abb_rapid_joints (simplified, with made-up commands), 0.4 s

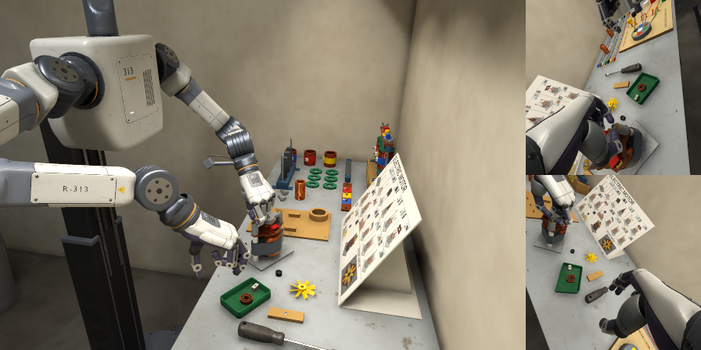R joints 40 82 -63 123 60 -41 19, 440 -304 195, -2 -2 -100, 87 50 -3, 54, tips 15 12 124, 24 82 126, 6 81 126, -10 40 66, -21 39 59. L joints 35 26 -64 113 27 -69 20, 440 -14 134, 5 4 -100, -64 76 0, 5, tips 17 -33 106, 18 -61 108, 7 -44 64, -10 -42 57, -22 -41 52. Torso joints 905. Base. Camera 668 -846 644, -22 89 -39, 97 24 -1
T_ROB_R: MoveAbsJ [40.4,81.5,-62.9,123.2,60.3,-41.4,18.7], v10, fine, tool0;
T_ROB_R: g_MoveTo 54.4;
T_ROB_R: Set_thumb [15.2,12.2,124.4];
T_ROB_R: Set_index [23.8,81.7,125.7];
T_ROB_R: Set_middle [5.8,81.5,125.8];
T_ROB_R: Set_ring [-9.8,40.3,65.8];
T_ROB_R: Set_little [-21.3,39.0,59.5];
T_ROB_L: MoveAbsJ [34.6,26.0,-64.3,113.4,27.2,-69.4,20.2], v10, fine, tool0;
T_ROB_L: g_MoveTo 4.7;
T_ROB_L: Set_thumb [17.4,-33.1,106.2];
T_ROB_L: Set_index [17.9,-61.2,108.2];
T_ROB_L: Set_middle [6.6,-44.4,64.4];
T_ROB_L: Set_ring [-9.9,-42.2,57.3];
T_ROB_L: Set_little [-22.1,-41.3,52.2];
Set_torso [905.2];
Set_base [0.0,0.0,0.0];

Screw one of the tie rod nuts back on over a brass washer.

T_ROB_R: MoveAbsJ [40.4,81.4,-62.9,123.1,60.4,-41.4,18.6], v10, fine, tool0;
T_ROB_R: g_MoveTo 54.1;
T_ROB_R: Set_thumb [15.1,12.5,124.4];
T_ROB_R: Set_index [23.8,82.3,125.7];
T_ROB_R: Set_middle [5.8,81.9,125.8];
T_ROB_R: Set_little [-20.9,39.1,58.9];
T_ROB_L: MoveAbsJ [24.9,10.3,-61.1,111.3,-7.5,-99.1,58.1], v200, fine, tool0;
T_ROB_L: g_MoveTo 0.0;
T_ROB_L: Set_thumb [17.4,-37.5,106.1];
T_ROB_L: Set_index [18.0,-56.3,108.2];
T_ROB_L: Set_middle [6.6,-43.2,74.4];
T_ROB_L: Set_ring [-9.9,-39.8,65.9];
T_ROB_L: Set_little [-21.1,-39.0,59.7];
Set_base [0.0,-0.1,0.0];
